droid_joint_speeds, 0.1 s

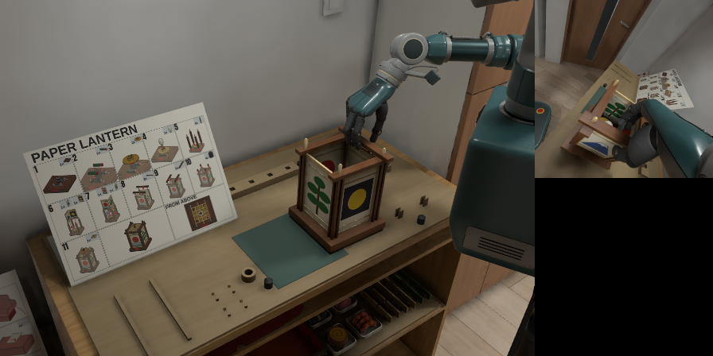R joints 117 98 -118 128 109 -59 -34, 365 -259 234, 0 4 -100, 51 86 4, 35, tips 14 22 125, 24 72 126, 6 71 125, -10 40 65, -21 39 58. Torso joints 700. Base. Camera 50 780 881, 39 -71 -58, -88 -48 0

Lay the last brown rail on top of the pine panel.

[0.13, -0.03, 0.34, -0.03, 0.21, -0.34, 0.15, 0.64, 0.000, 0.000, 0.000, 0.000, 0.000, 0.000, 0.000, 0.000, 0.000, 0.001, 0.001, 0.013, -0.008, 0.003, 0.011, 0.000, 0.000, 0.000, 0.00]
